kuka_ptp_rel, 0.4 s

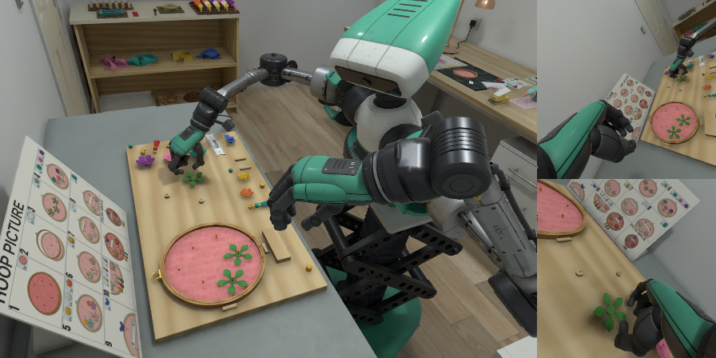R joints 99 55 -84 107 -110 59 -150, 587 -147 856, 0 0 -100, 90 44 0, 15, tips 17 26 107, 17 68 108, 7 43 74, -10 41 66, -22 39 59. L joints 89 88 -27 99 118 -88 -15, 440 382 1157, 20 -16 -97, -77 59 -26, 12, tips 15 -33 125, 21 -60 125, 4 -60 126, -12 -61 122, -28 -63 109. Torso joints 149. Base. Camera 583 724 1504, -21 -76 -61, -97 22 6

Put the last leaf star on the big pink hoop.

R: PTP_REL {A1 -1.17, A2 -0.01, A3 -0.55, A4 -0.13, A5 -1.24, A6 -1.23, A7 0.32}
R: GRIP(15.4)
L: GRIP(12.1)
